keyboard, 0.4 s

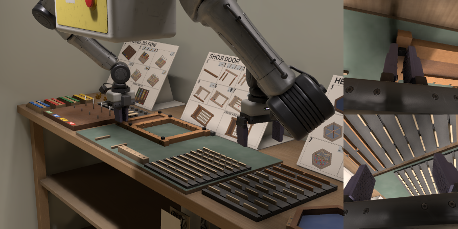R 230 428 1295, 0 100 0, -93 0 -36, 94. L -192 537 1874, -1 100 0, 80 1 60, 13. Base. Camera 581, 0 27 96, 100 1 0

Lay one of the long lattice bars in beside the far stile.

L> r5 z12
